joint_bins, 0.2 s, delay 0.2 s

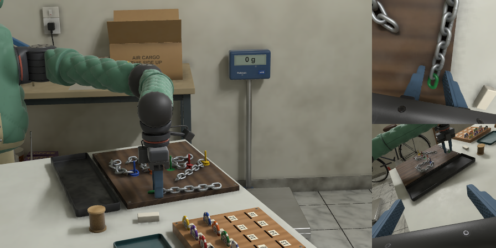R joints 49 43 -26 129 -102 65 9, 687 -111 186, 46 80 -39, 85 -52 -7, 110. L joints 90 27 -83 52 -95 95 97, 1046 280 13, 0 0 -100, 95 -30 0, 32. Torso joints 444. Camera 2372 -289 617, -86 42 -29, 45 89 -2

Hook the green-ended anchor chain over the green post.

128 128 128 128 128 128 128 255 128 128 128 128 128 128 128 0 128
